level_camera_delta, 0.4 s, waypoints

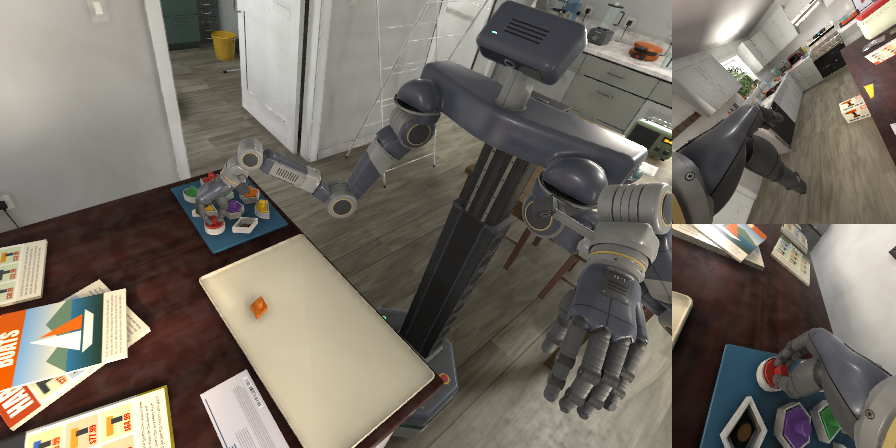R -271 769 828, 0 100 0, -97 0 -25, 9, tips 15 32 124, 24 56 125, 6 57 126, -10 43 56, -22 42 51. L 319 412 227, -22 91 -36, 47 42 78, 96, tips 15 12 123, 21 -106 124, 4 -106 125, -13 -107 122, -28 -104 102. Base. Camera 821, 8 67 74, 99 -12 0

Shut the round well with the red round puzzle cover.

R500501500500500500516t500491500i500511500m500512500r500499502l500500500 L500500500 B500500500
